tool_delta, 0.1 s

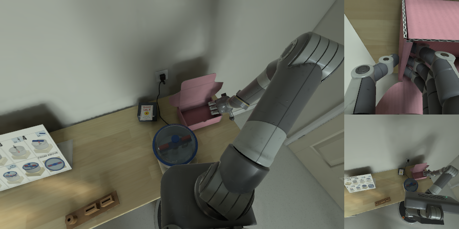R 289 841 607, -23 86 46, -93 -5 -36, 7, tips 0 -16 176, 30 14 178, 0 14 178, -30 13 178. Base. Head -4 57. Camera 901, 0 84 55, 100 0 0

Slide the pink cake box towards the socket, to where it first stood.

R475517515500500499493t500503499i500499500m500498500r500497499 B500500500
